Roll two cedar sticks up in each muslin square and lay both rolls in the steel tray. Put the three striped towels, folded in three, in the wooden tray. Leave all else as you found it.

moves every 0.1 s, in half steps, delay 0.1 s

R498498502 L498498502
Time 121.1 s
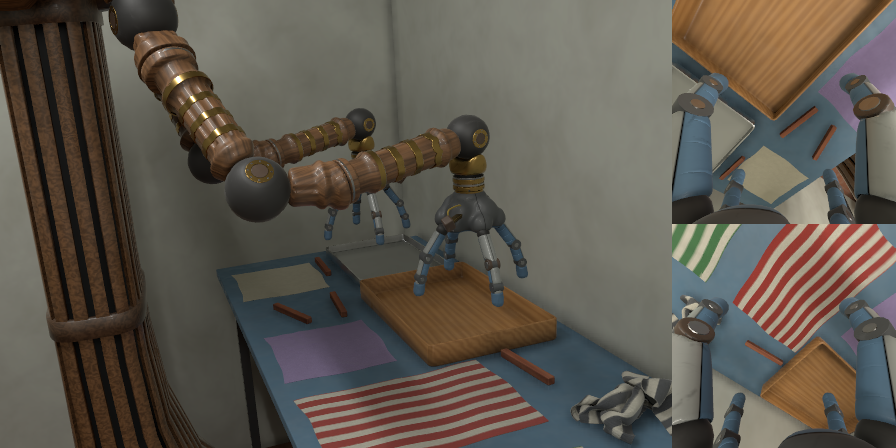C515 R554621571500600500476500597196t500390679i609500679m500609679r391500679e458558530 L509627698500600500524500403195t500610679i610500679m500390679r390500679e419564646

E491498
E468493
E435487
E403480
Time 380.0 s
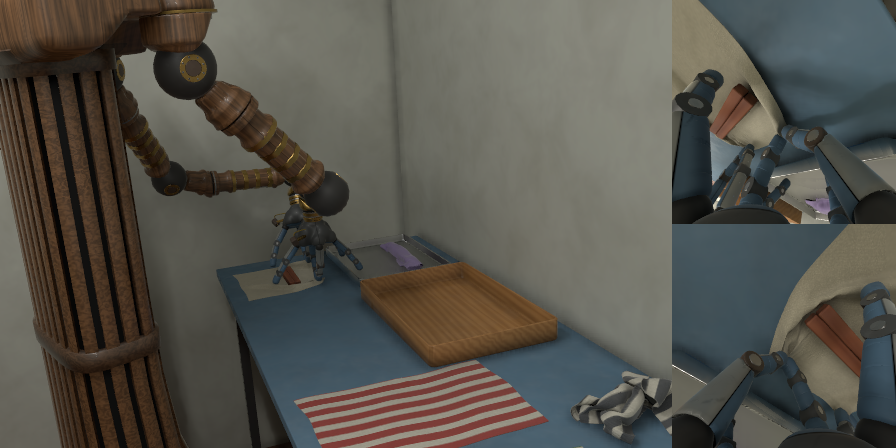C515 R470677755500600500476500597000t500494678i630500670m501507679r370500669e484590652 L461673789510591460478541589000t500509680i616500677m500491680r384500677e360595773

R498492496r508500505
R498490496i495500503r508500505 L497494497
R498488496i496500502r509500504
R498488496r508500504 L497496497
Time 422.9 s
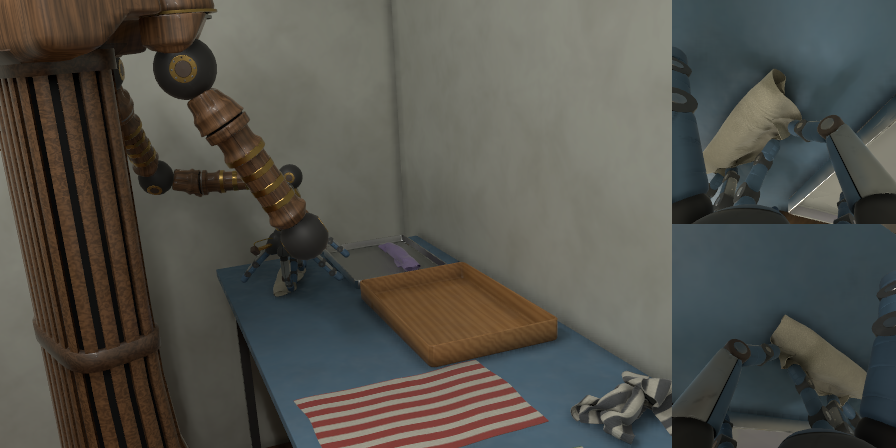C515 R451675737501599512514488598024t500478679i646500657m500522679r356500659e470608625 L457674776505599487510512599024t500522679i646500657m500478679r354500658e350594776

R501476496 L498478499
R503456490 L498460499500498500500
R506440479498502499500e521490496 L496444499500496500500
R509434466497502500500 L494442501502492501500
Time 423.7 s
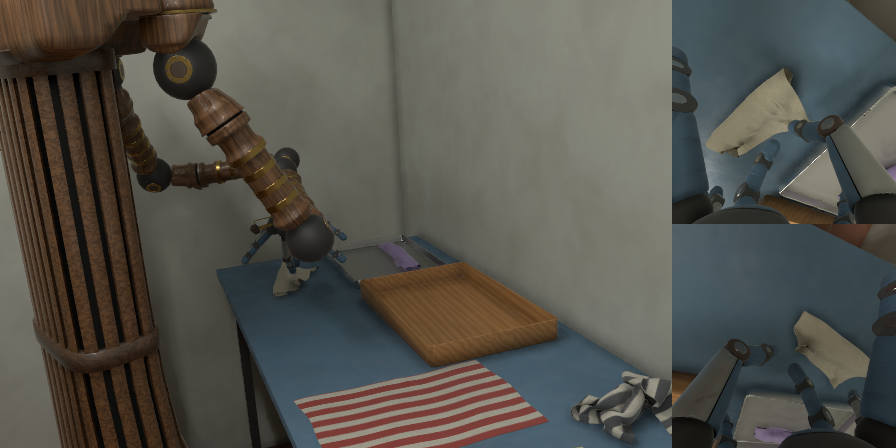C515 R457655719501600507521493597024t500478679i646500657m500522679r356500659e473608615 L455660777503600494492507599024t500522679i646500657m500478679r354500657e348593778

R526466423489508501500e541478459 L492490494509478505500
R527466424489510501500e573454461 L492490494509478505500
R529470426490510502500e581444457 L492492494506476505500
R530474427493512502500e576442450 L492492491505474504500
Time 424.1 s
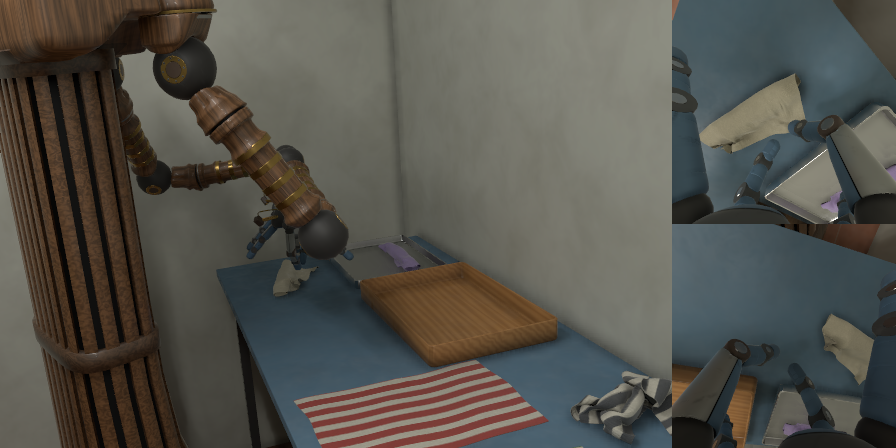C515 R463648703501600502528498596024t500478679i646500657m500522679r356500659e486600604 L453658776501600499473501596024t500522679i646500657m500478679r354500657e349595776

R530476427496514502500e569438445 L490494490503470503500
R529478429496514502500e565432442 L489494488502468501500
R531478430496514502500e547442438 L488496486500468500500
R531480430499514502500e519464431 L490498487500466500500
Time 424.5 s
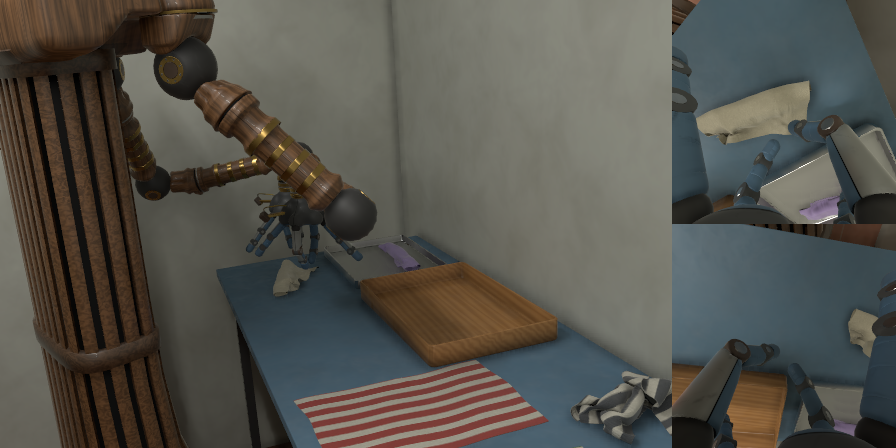C515 R469643689501600501538499593024t500478679i646500657m500522679r356500659e499586590 L451657774500600500453500588024t500522679i646500657m500478679r354500657e347599771

R531480430499514502500e516462428 L488500486500466500500
R532480431499514502500e524444435 L488500486500466500500
R532482431499514502500e512450430 L490502487500468500500
R531484435499516502500 L491504485500468503500
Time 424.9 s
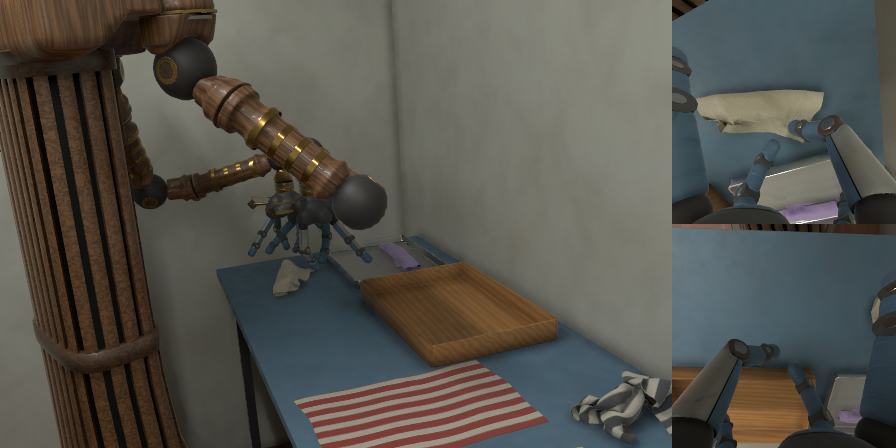C515 R477639674500600501548499588024t500478679i646500657m500522679r356500659e501577572 L449657771501600500431500572024t500522679i646500657m500478679r354500657e346604764

R528486443499514502500 L490504484502466501500
R527490450497512500500 L488504483500466500500
R526492454498512499500 L487506482500466500500
R525494456498512499500 L488508480500466500500
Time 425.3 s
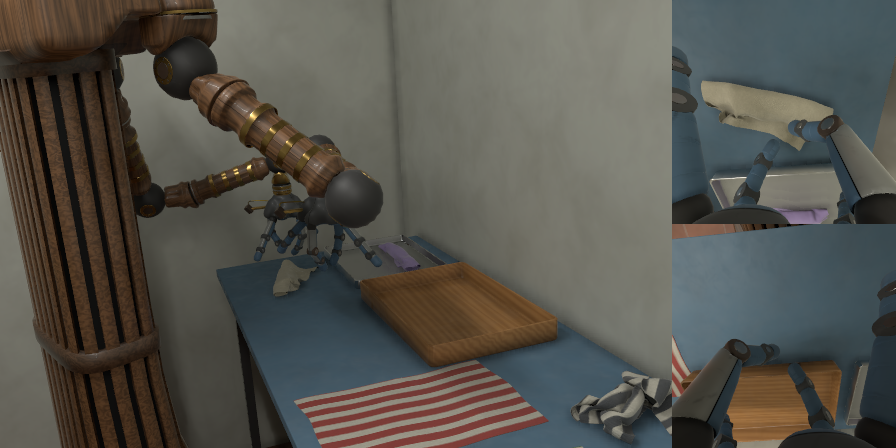C515 R483637662500600501557499582024t500478679i646500657m500522679r356500659e497573559 L447659767500600500414500551024t500522679i646500657m500478679r354500657e345609755

R526496454497512500500 L489510478500468500500
R526496454499514502500 L488510480502468501500
R525494456500514500500 L488510480502466501500
R525494456500512500500 L488510480500466500500
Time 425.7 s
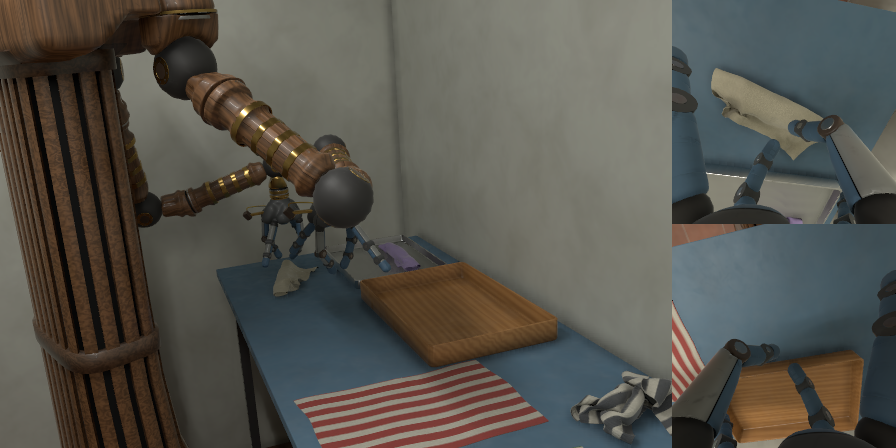C515 R490636651500600500566500575024t500478679i646500657m500522679r356500659e492569548 L445661762500600500403500523024t500522679i646500657m500478679r354500657e345614745

R525494456500512500500 L488510480500468500500e500514462
R525494459498512499500 L488508483500470500500
R518496468498508499500 L490506487500476500500
R512498479500506500500 L493506489500484500500
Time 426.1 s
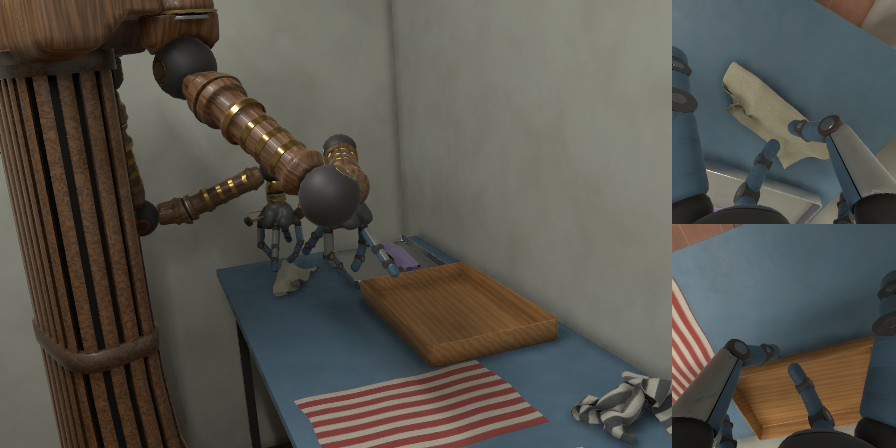C515 R495635642499600500571500570024t500478679i646500657m500522679r356500659e487566539 L443663759500600500400500503024t500522679i646500657m500478679r354500657e344617736

R505498491 L495502496502492501500
R498498499
hold
hold
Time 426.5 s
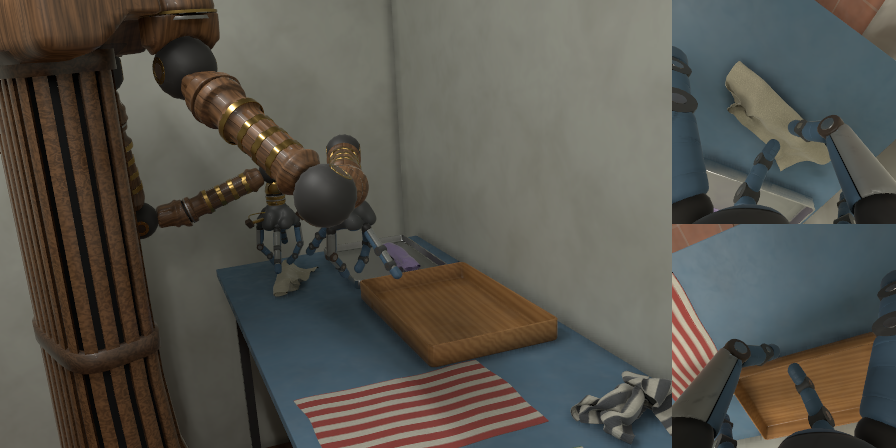C515 R496635642499600500572500569024t500478679i646500657m500522679r356500659e486566538 L443663758500600501400500500024t500522679i646500657m500478679r354500657e345617734

hold
hold
R496498502 L494500501
L493500502
hold
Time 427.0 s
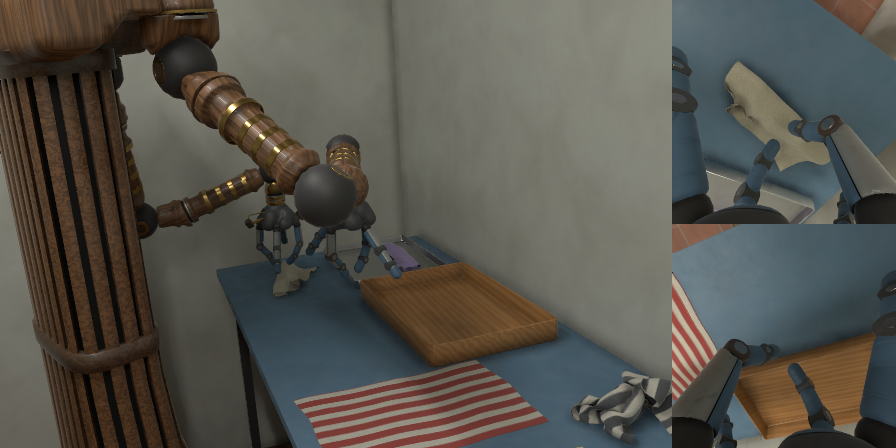C515 R496635642499600500572500569024t500478679i646500657m500522679r356500659e486566538 L443663759500600501400500500024t500522679i646500657m500478679r354500657e344617734

hold
L496504499t500501500m500499500
L496508499t500507500m500494500
L494510501498502499500t500512500m500488500
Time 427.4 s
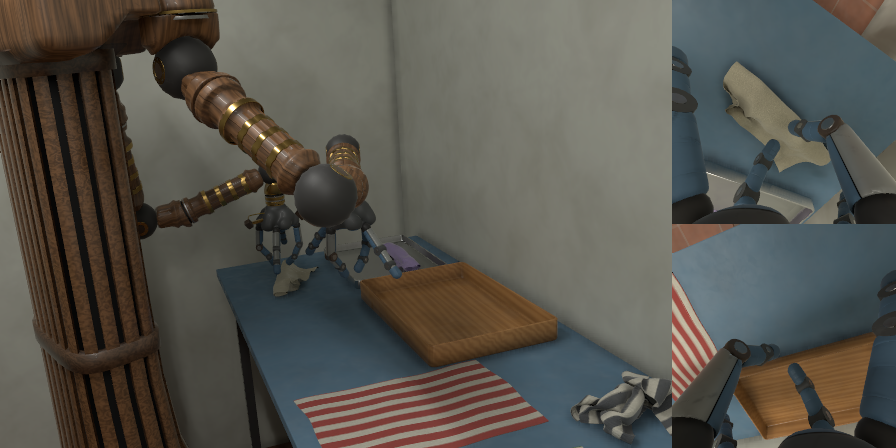C515 R496635642499600500572500569024t500478679i646500657m500522679r356500659e486566538 L442664759500600501400500501028t500524679i646500657m500476679r354500657e344618734

L492514501t500516500m500484500
L492516501500502500500t500513500m500485500
L493516499m500491500
L494516501500502500500
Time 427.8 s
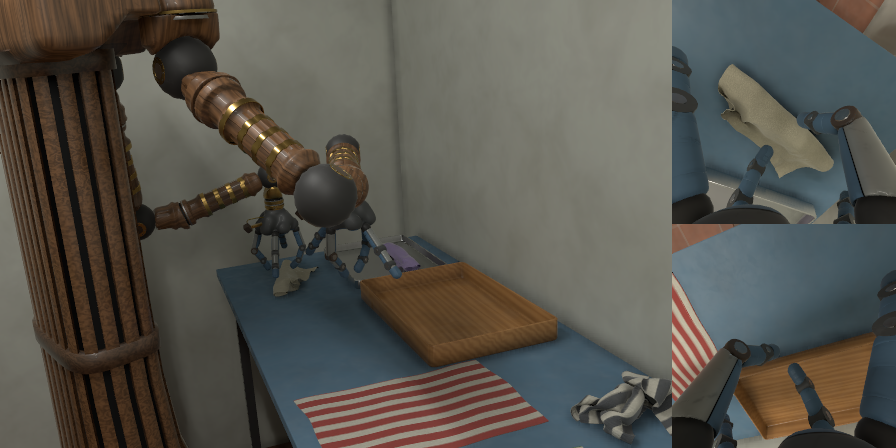C515 R496635642499600500572500569024t500478679i646500657m500522679r356500659e486566538 L441668759500600500400500502062t500541679i646500657m500459679r354500657e342618732

L494516501
L496516502
L497516500
L496516499
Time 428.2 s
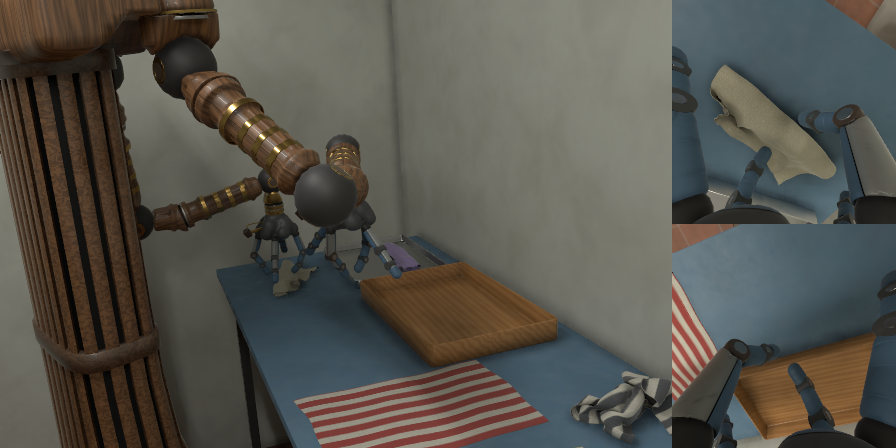C515 R496635642499600500572500569024t500478679i646500657m500522679r356500659e486566538 L441672759500600500400500503063t500541679i646500657m500459679r354500657e342618732

L496516499
L497514500
L497514500
L497512500
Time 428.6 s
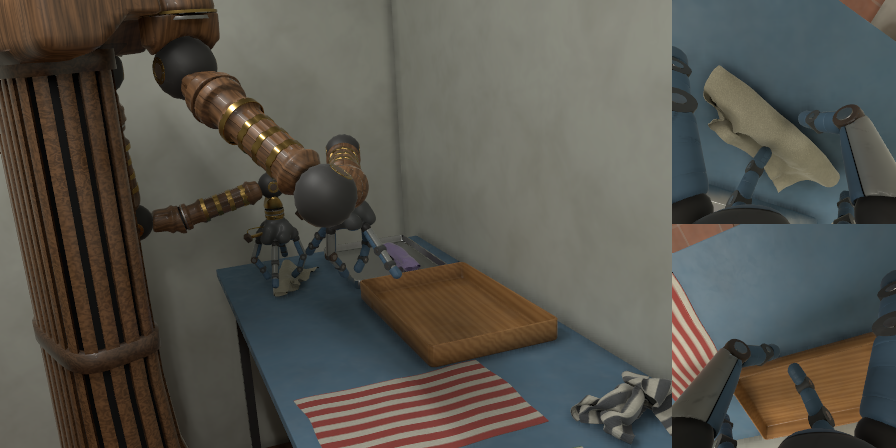C515 R496635642499600500572500569024t500478679i646500657m500522679r356500659e486566538 L441676759500600500400500503063t500541679i646500657m500459679r354500657e341618731

L497508500
L498504499
Lm500499500
hold
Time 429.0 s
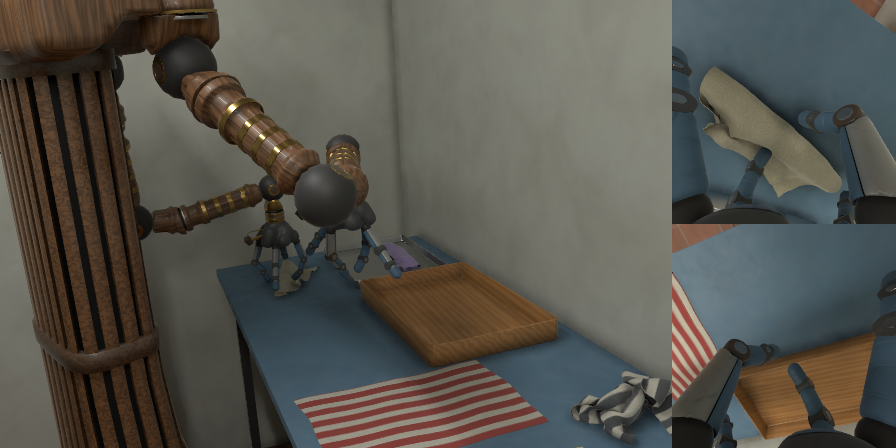C515 R496635642499600500572500569024t500478679i646500657m500522679r356500659e486566538 L441677759500600500400500503064t500541679i646500657m500458679r354500657e341618731

hold
Lt500495500m500506500
Lt500489500m500512500
Lt500488500m500512500
Lt500488500m500513500
Lt500498499i499500501m500504498r501500501
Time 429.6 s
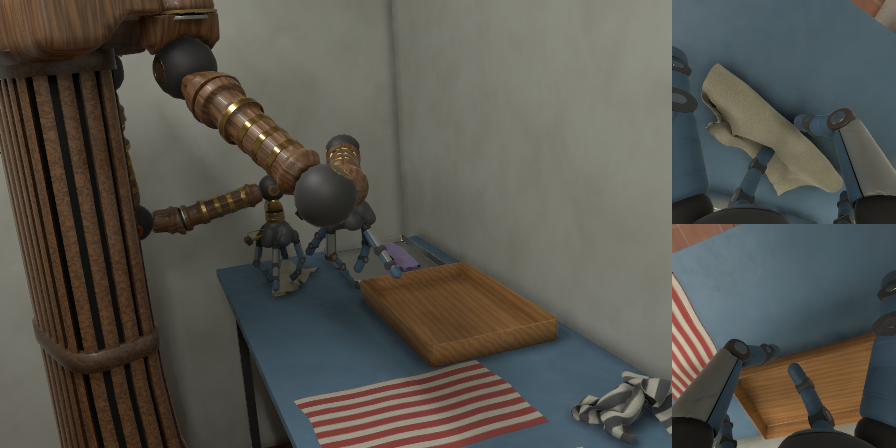C515 R496635642499600500572500569024t500478679i646500657m500522679r356500659e486566538 L441677759500600500400500503041t500530679i646500657m500469679r354500657e341618731

Lt500494498i496500504m500509496r504500503
Lt500490495i493500506m500515493r507500506
Lt500489496i492500506m500515494r508500506
Li492500506r508500506
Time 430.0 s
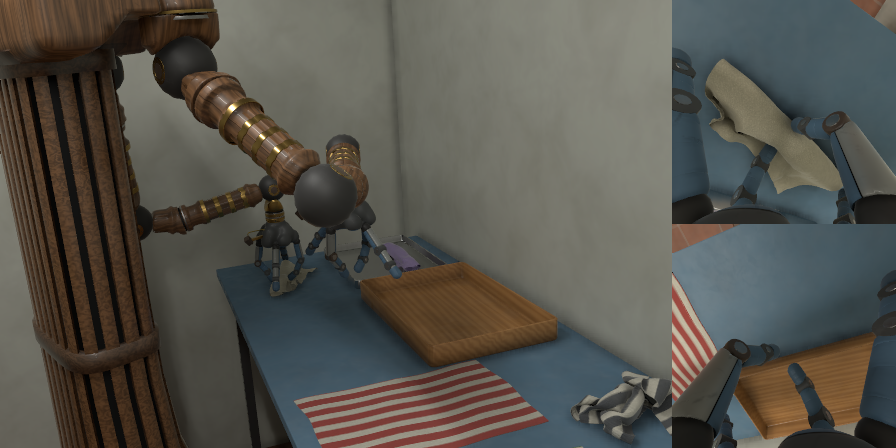C515 R496635642499600500572500569024t500478679i646500657m500522679r356500659e486566538 L441677759500600500400500503033t500526678i641500662m500473678r359500662e341618731

Li492500506r508500506
Li492500505r508500505
Li492500505r508500505
Li492500505r508500505
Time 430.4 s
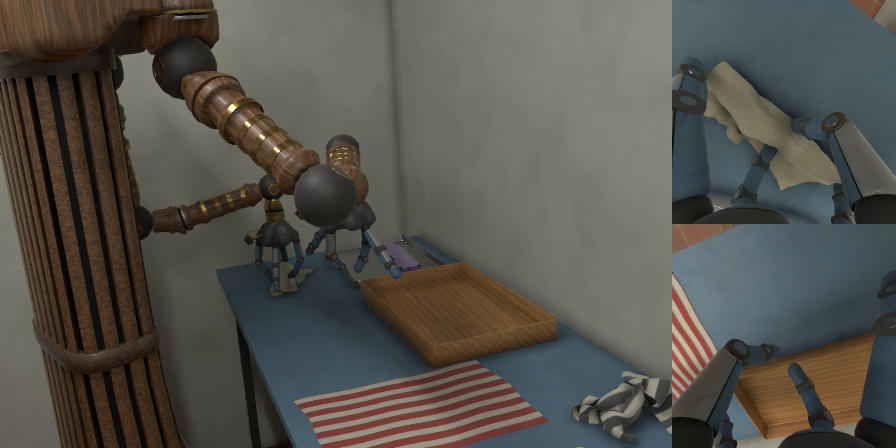C515 R496635642499600500572500569024t500478679i646500657m500522679r356500659e486566538 L441676759500600500400500503033t500526679i630500669m500474678r369500669e341618731

Li492500505r508500505
Li491500505r509500505
Li494500503r507500504
Li496500502r505500502
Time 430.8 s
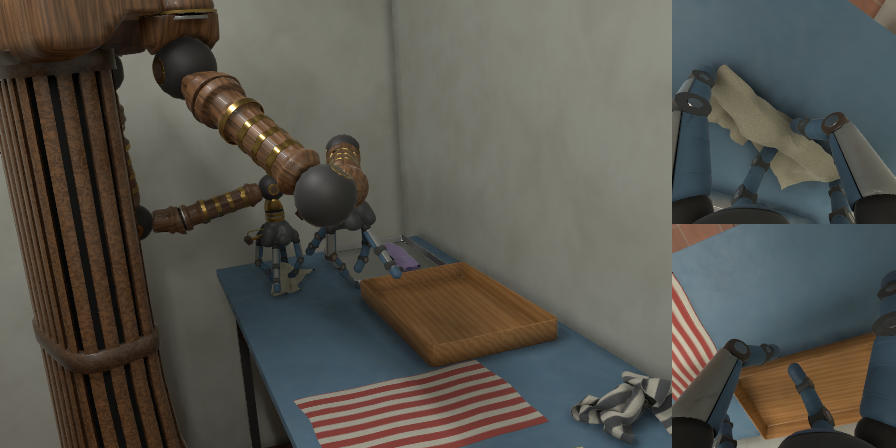C515 R496635642499600500572500569024t500478679i646500657m500522679r356500659e486566538 L441676759500600500400500503033t500526679i620500676m500474678r380500675e341618731

Li497500501r504500501
Li497500501r503500501
L497498500r503500501
L497490500i499500500
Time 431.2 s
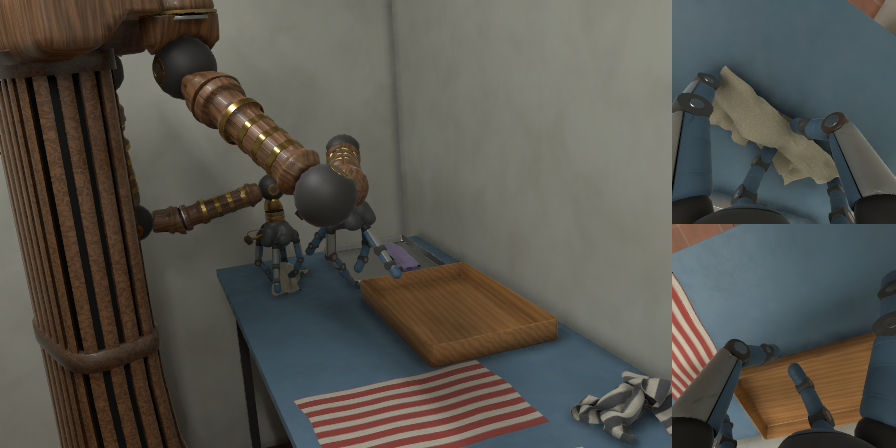C515 R496635642499600500572500569024t500478679i646500657m500522679r356500659e486566538 L441676759500600500400500503033t500526679i616500677m501474678r382500676e341618731

L497480500
L497470500
L497466500t500497499i501500500m500506498r500500501
L499464502t500499500m500502500r499500500
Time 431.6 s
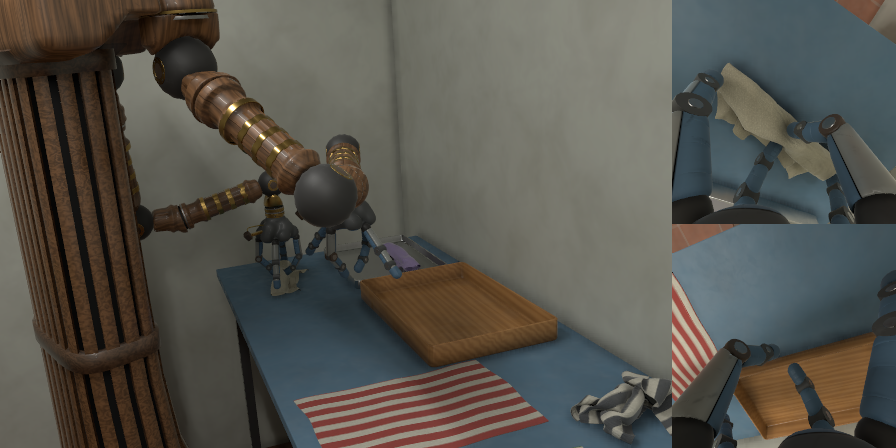C515 R496635642499600500572500569024t500478679i646500657m500522679r356500659e486566538 L441670759500600500400500503012t500518675i616500677m500486673r384500677e342618732

L502466501t500498500m500502500
L505466504500498500500
L505466504500496500500t500506504i522500487m500490506r478500487
L505466504500496500500m500489506
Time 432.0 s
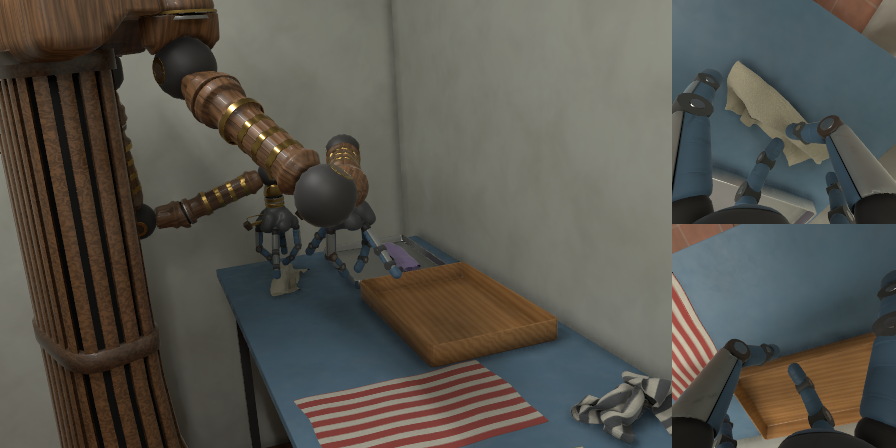C515 R496635642499600500572500569024t500478679i646500657m500522679r356500659e486566538 L443663759500600500400500501013t500518676i622500674m500485675r378500674e344617735

L505476504i518500488
L500490503500498500500i513500490m500497501r487500490
hold
hold
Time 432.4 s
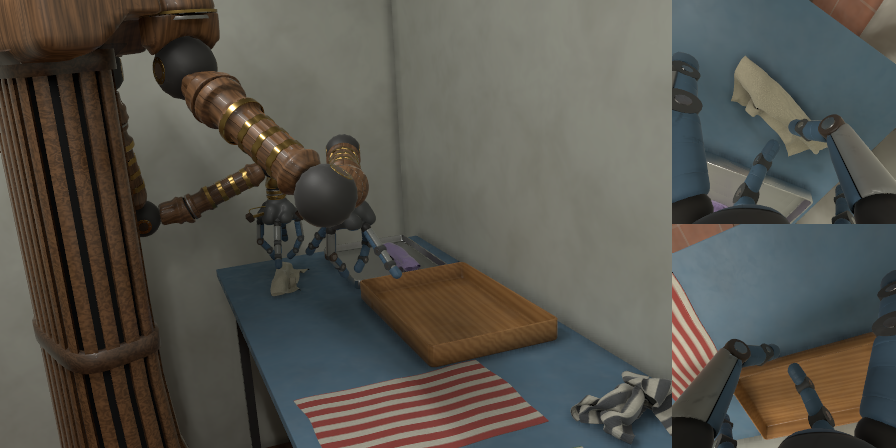C515 R496635642499600500572500569024t500478679i646500657m500522679r356500659e486566538 L443659760500600500400500500026t500523679i644500659m500477679r356500659e346617737

L496504499t500502500m500498500
L494508498t500507500m500492500
L491512498500502500500t500513500m500487500
L491516498t500515500m500485500
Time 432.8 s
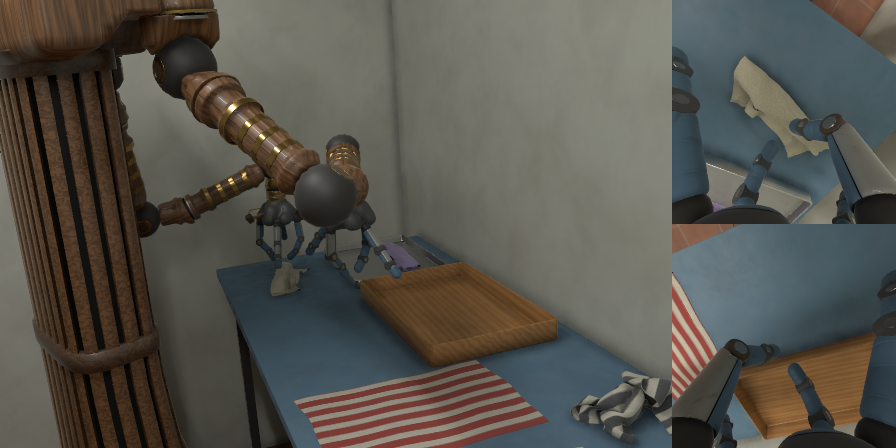C515 R496635642499600500572500569024t500478679i646500657m500522679r356500659e486566538 L443661760500600500400500500035t500528679i646500658m500473679r354500658e345617735

L490520497500502500500t500510500
L490520497
L490518497501502498500
L490518497
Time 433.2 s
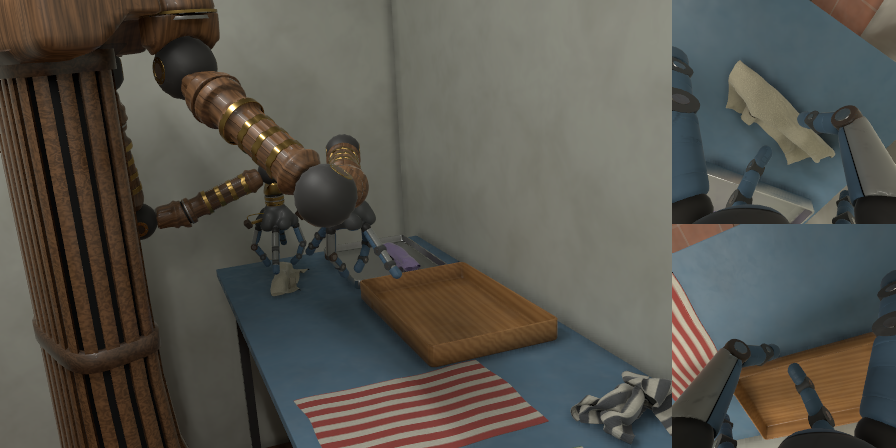C515 R496635642499600500572500569024t500478679i646500657m500522679r356500659e486566538 L441665759500600500400500501060t500540679i646500658m500460679r354500658e343618732

L491520498498502499500
L493520499
L493520499
L496520499
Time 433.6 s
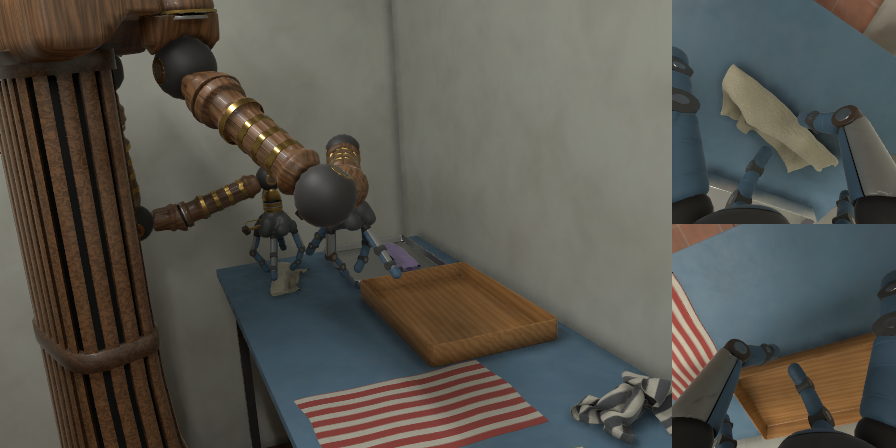C515 R496635642499600500572500569024t500478679i646500657m500522679r356500659e486566538 L440670759500600500400500503061t500540679i646500658m500460679r354500658e341618730

L496520502
L496520499
L496520499
L497518500
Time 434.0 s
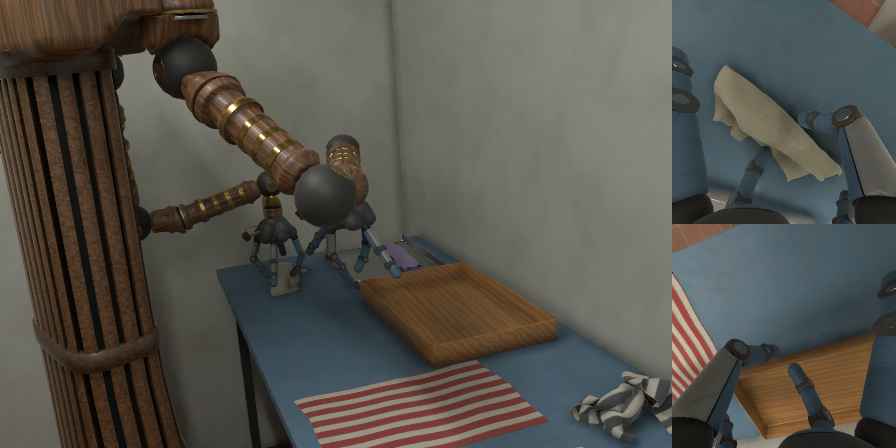C515 R496635642499600500572500569024t500478679i646500657m500522679r356500659e486566538 L440675759500600500400500503061t500540679i646500658m500460679r354500658e340619730

L497514500
L497510500
L497506500
hold
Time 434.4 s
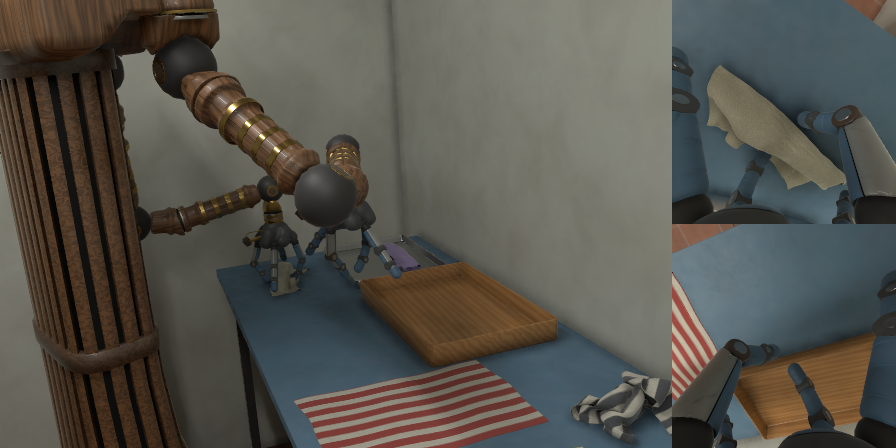C515 R496635642499600500572500569024t500478679i646500657m500522679r356500659e486566538 L440678759500600500400500503061t500540679i646500658m500460679r354500658e340619730

hold
Lt500494500m500505500
Lt500489500m500511500
Lt500488500m500511500
Lt500488500m500512500
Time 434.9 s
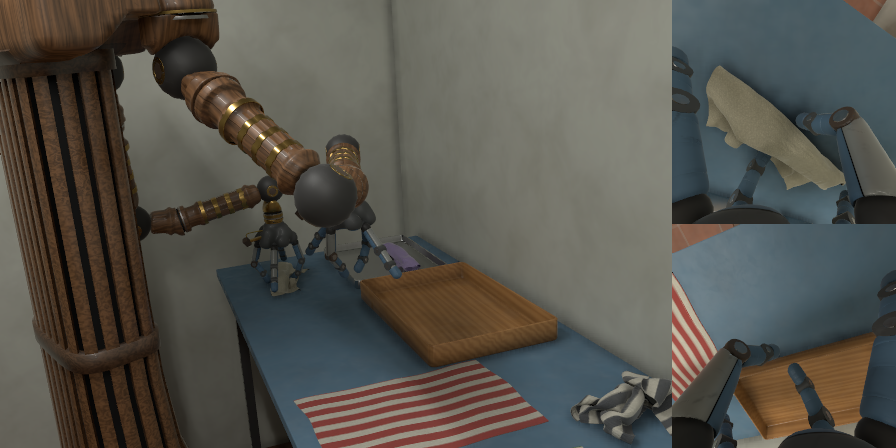C515 R496635642499600500572500569024t500478679i646500657m500522679r356500659e486566538 L440678759500600500400500503046t500532679i646500658m500467679r354500658e340619730

Lt500489500m500512500
Lt500497498m500504498
Lt500491496i497500503m500512495r503500502
Lt500487494i493500506m500517492r508500506
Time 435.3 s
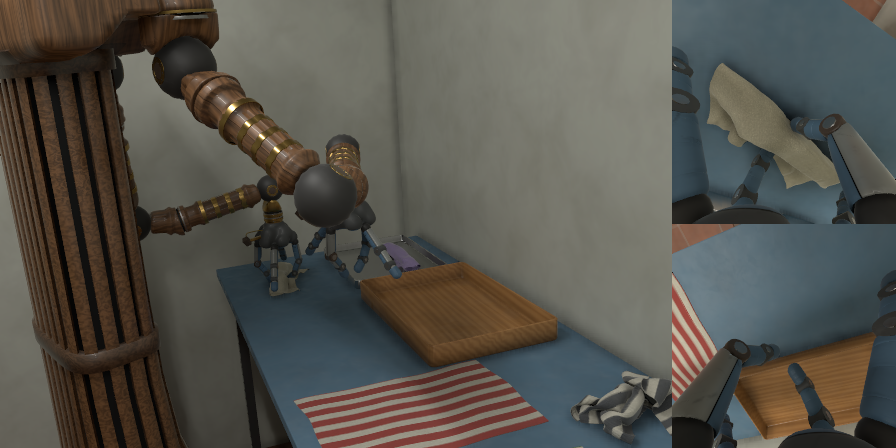C515 R496635642499600500572500569024t500478679i646500657m500522679r356500659e486566538 L440677759500600500400500503036t500527680i646500658m500472680r354500658e340619730

Li492500506r508500506
Li492500506r508500506
Li492500506r508500506
Li492500505r508500505
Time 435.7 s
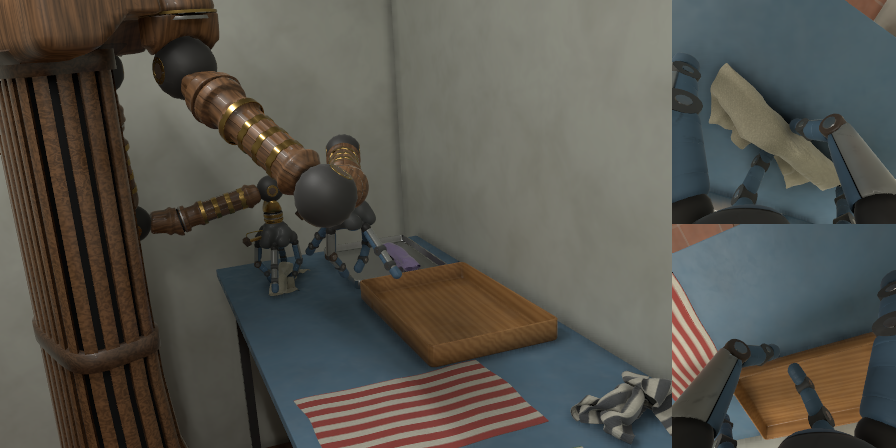C515 R496635642499600500572500569024t500478679i646500657m500522679r356500659e486566538 L440677759500600500400500503033t500525679i636500665m500472679r364500666e340619730

Li492500505r508500505
Li492500505r508500505
Li492500505r508500505
Li491500505m498516493
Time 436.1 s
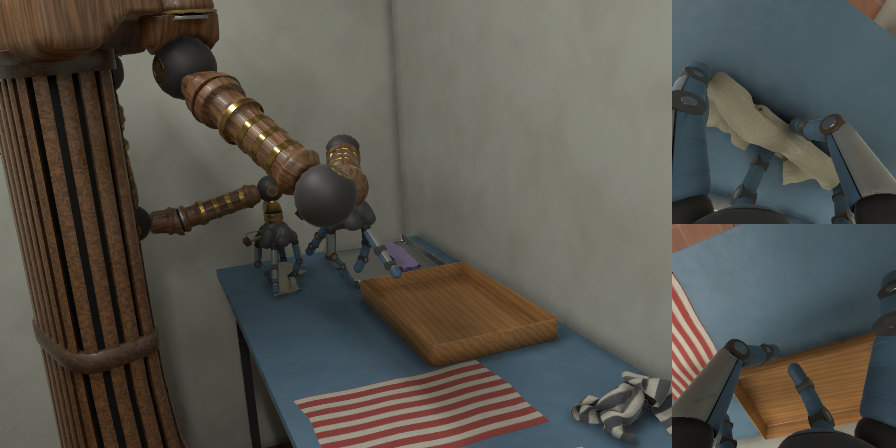C515 R496635642499600500572500569024t500478679i646500657m500522679r356500659e486566538 L440677759501600500400501503033t500525680i625500673m503472680r368500668e340619730

Li494500503r508500505
Li496500502
Li497500501
Li497500501
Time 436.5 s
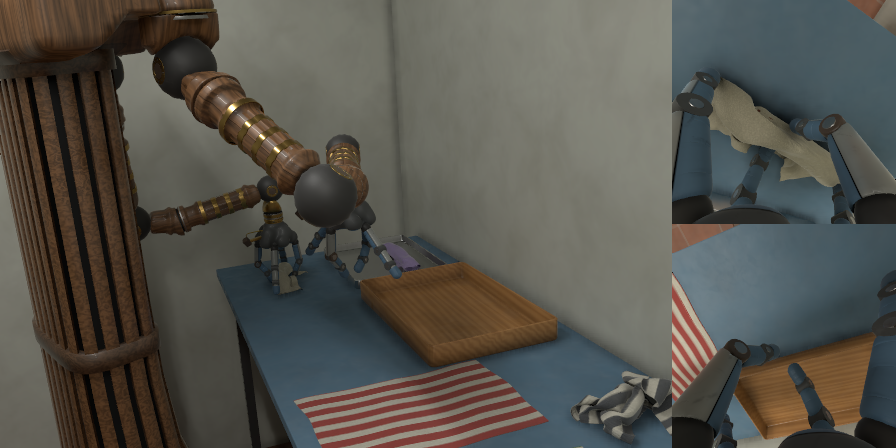C515 R496635642499600500572500569024t500478679i646500657m500522679r356500659e486566538 L440677759501600501400501503033t500525680i619500676m503472680r367500667e340619730

Li497500501r508500505
hold
hold
Lr508501505
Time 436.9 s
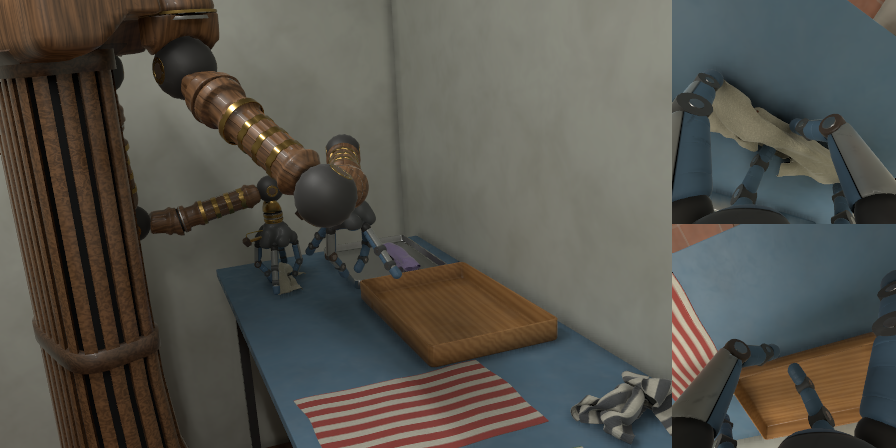C515 R496635642499600500572500569024t500478679i646500657m500522679r356500659e486566538 L440677759501600501400501503033t500525680i616500677m501472680r367499667e340618730

hold
hold
hold
Lr508501505
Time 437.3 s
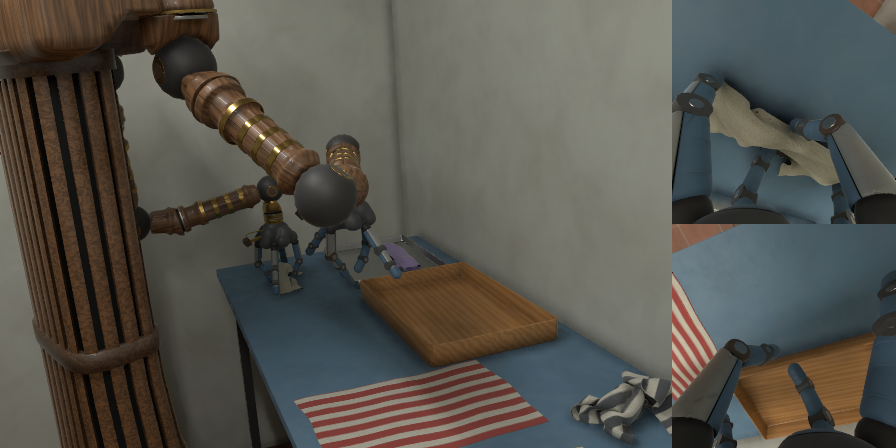C515 R496635642499600500572500569024t500478679i646500657m500522679r356500659e486566538 L440677759501600501400501503033t500525680i616500677m499472680r370499670e340618730

Lr508501505
L496504499499500502500r509501505
hold
Lr505501502
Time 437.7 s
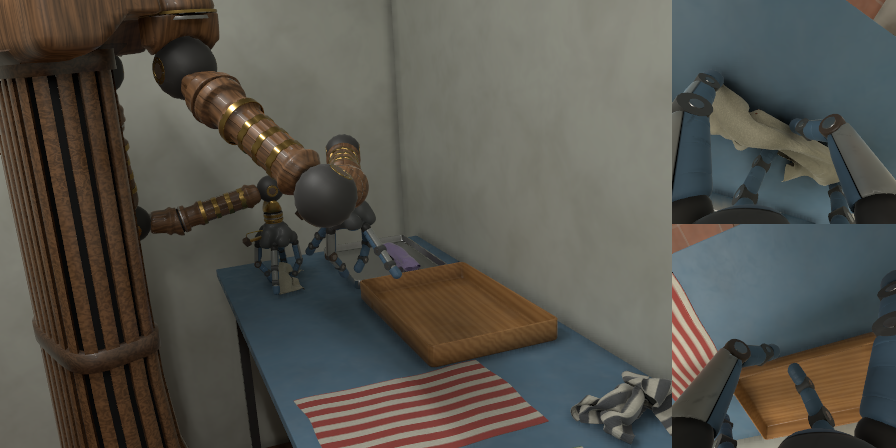C515 R496635642499600500572500569024t500478679i646500657m500522679r356500659e486566538 L440677759500600500400500503033t500525680i616500677m498472679r379498675e340619730

Lr504502502
Lr505502502
hold
hold
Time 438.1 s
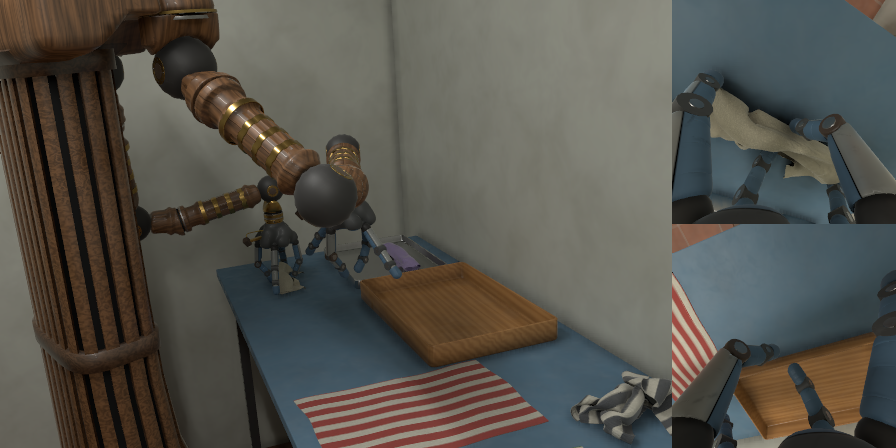C515 R496635642499600500572500569024t500478679i646500657m500522679r356500659e486566538 L440677759500600500400500503031t500524679i616500677m498473679r382498676e340619730

hold
hold
hold
hold
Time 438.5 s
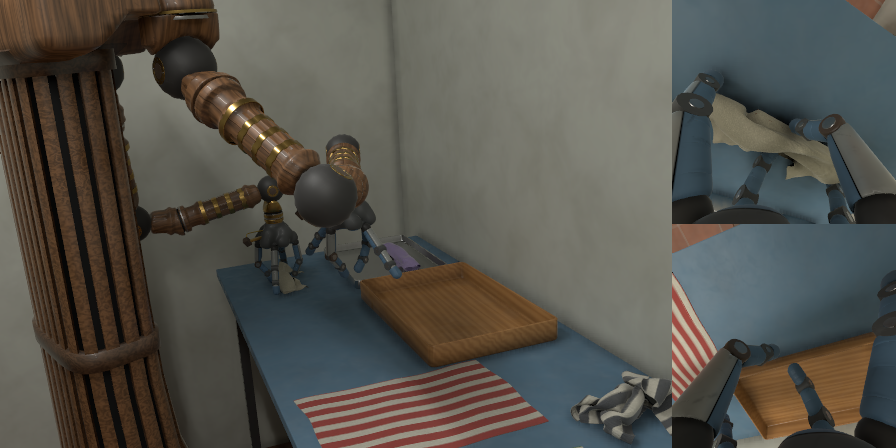C515 R496635642499600500572500569024t500478679i646500657m500522679r356500659e486566538 L440677759500600500400500503032t500524680i616500677m497473679r383498676e340619730

hold
hold
hold
hold
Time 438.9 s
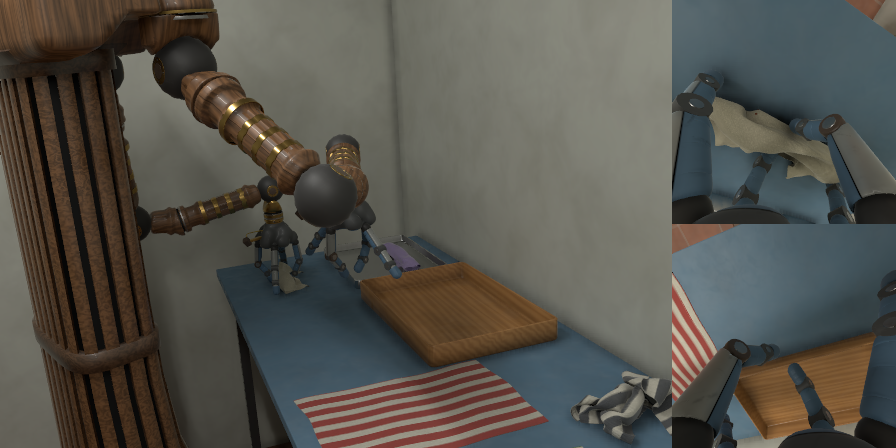C515 R496635642499600500572500569024t500478679i646500657m500522679r356500659e486566538 L440677759500600500400500503032t500525680i616500677m497473679r383498676e340619730

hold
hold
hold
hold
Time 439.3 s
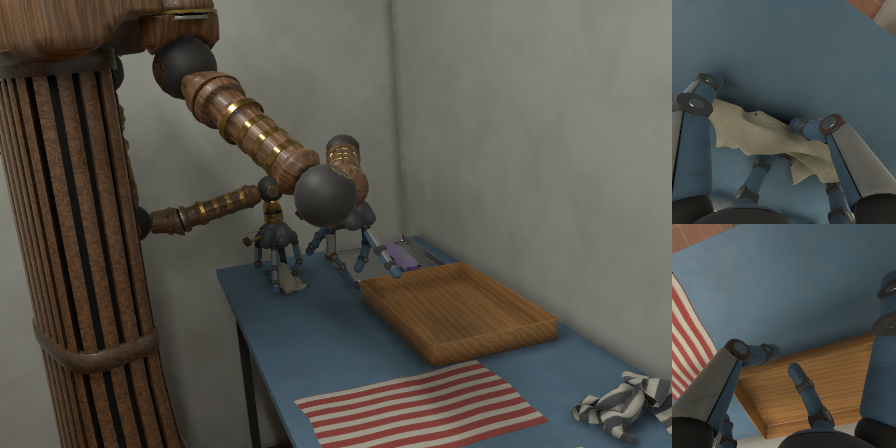C515 R496635642499600500572500569024t500478679i646500657m500522679r356500659e486566538 L440677759500600500400500503032t500525680i616500677m496473679r384499677e340619730

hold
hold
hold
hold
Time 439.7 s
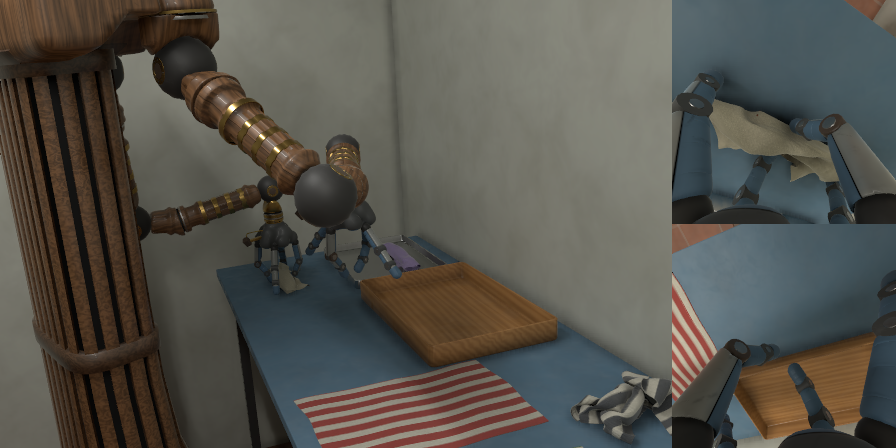C515 R496635642499600500572500569024t500478679i646500657m500522679r356500659e486566538 L440677759500600500400500503033t500525680i616500677m496473679r384499677e340619730

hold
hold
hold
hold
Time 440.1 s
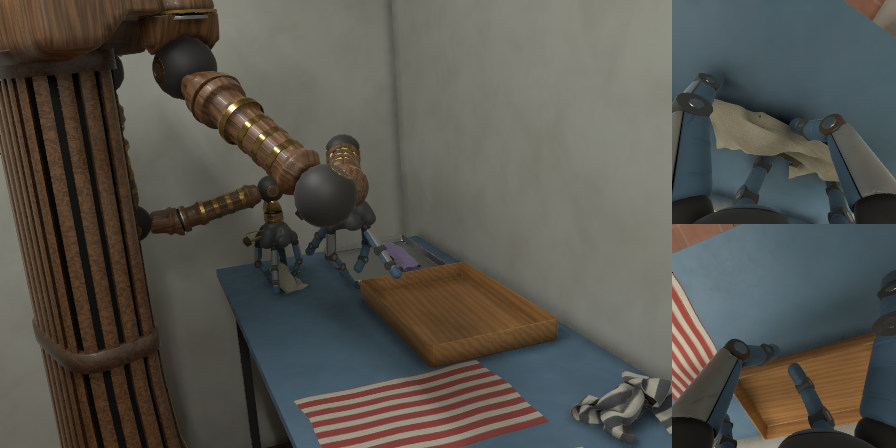C515 R496635642499600500572500569024t500478679i646500657m500522679r356500659e486566538 L440677759500600500400500503032t500525680i616500677m496473679r384499677e340619730

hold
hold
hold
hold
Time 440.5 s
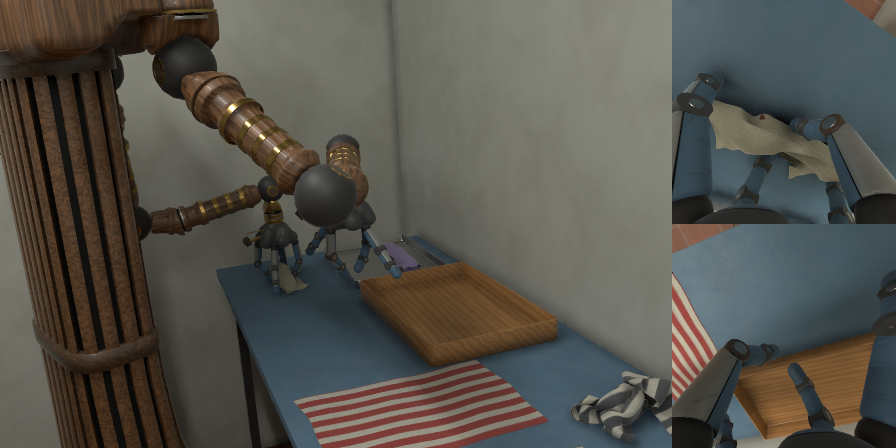C515 R496635642499600500572500569024t500478679i646500657m500522679r356500659e486566538 L440677759500600500400500503032t500525680i616500677m496473679r384499677e340619730

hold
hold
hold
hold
